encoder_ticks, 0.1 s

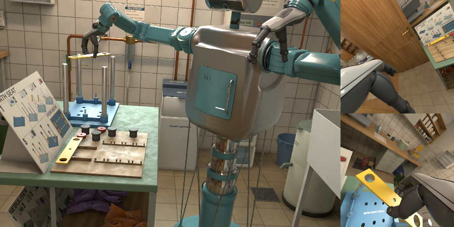R joints 56 87 -31 110 56 -111 87, 384 -563 329, 0 0 -100, 22 -98 0, 38, tips 15 20 124, 21 73 125, 4 73 125. L joints 91 77 -30 117 99 -107 27, 355 360 474, 1 0 -100, -97 26 -1, 96, tips 15 12 123, 21 -106 124, 4 -106 125. Torso joints 351. Base. Camera 1172 852 610, -65 -69 -33, -74 66 8
2690,3039,1690,3305,2681,783,3032,38,15,20,124,21,73,125,4,73,125,3088,2921,1708,3381,3178,834,2352,96,15,12,123,21,-106,124,4,-106,125,351,0,0,2048

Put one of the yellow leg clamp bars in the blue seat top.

2671,3124,1681,3276,2726,803,3076,23,15,27,124,21,69,125,4,71,125,3089,2921,1708,3381,3177,834,2352,96,15,12,123,21,-106,124,4,-106,125,351,0,0,2048
